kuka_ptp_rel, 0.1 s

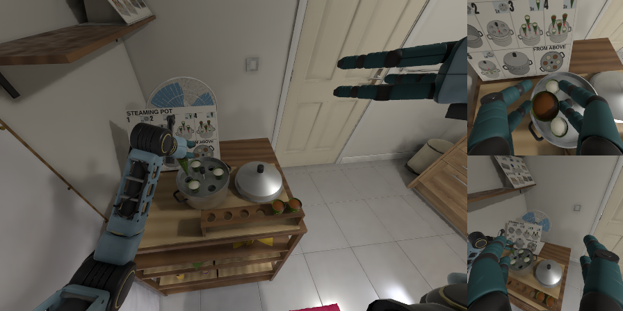R joints 30 66 40 143 -90 91 -57, 369 -280 564, 91 30 -29, 30 -95 -3, 112, tips 19 -66 131, 19 66 131, -19 66 131, -19 -66 131. L joints 36 0 -23 99 5 -92 104, 614 80 244, 65 -12 -75, -19 -98 0, 38, tips 18 27 131, 19 -27 131, -19 -28 131, -19 28 131. Torso joints 802. Base. Camera 135 -17 652, 71 -13 -69, -18 -98 0

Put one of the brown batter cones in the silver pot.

L: PTP_REL {A1 -1.19, A2 0.24, A3 -0.16, A4 -0.60, A5 -0.26, A6 1.80, A7 -0.01}
L: GRIP(38.1)
